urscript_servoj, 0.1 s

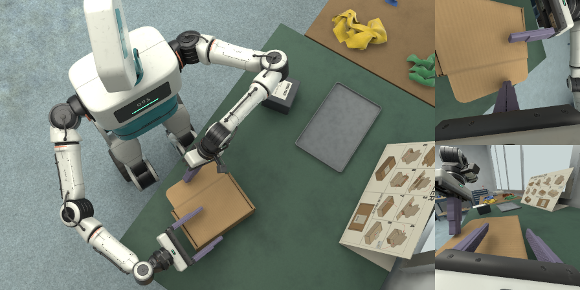R joints 68 27 -58 55 138 -76 -66, 579 -27 907, -9 97 -21, 96 3 -27, 106. L joints 107 37 -93 111 113 -63 73, 405 -2 906, 1 -50 -87, 2 -86 50, 0. Torso joints 217. Base. Camera 793 -111 2346, -28 17 -94, 54 84 -1
servoj([1.1904, 0.4757, -1.0209, 0.9560, 2.4115, -1.3293, -1.1441]) # right
rq_move(44) # right
servoj([1.8607, 0.6372, -1.6192, 1.9292, 1.9741, -1.0985, 1.2815]) # left
rq_move(255) # left
set_torso([0.217])
set_base([0.000, 0.000, 0.0000])

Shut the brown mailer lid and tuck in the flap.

servoj([1.1809, 0.4587, -1.0586, 0.9887, 2.4139, -1.2516, -1.1937]) # right
rq_move(56) # right
servoj([1.8632, 0.6352, -1.6171, 1.9266, 1.9768, -1.1021, 1.2818]) # left
rq_move(245) # left
set_torso([0.215])
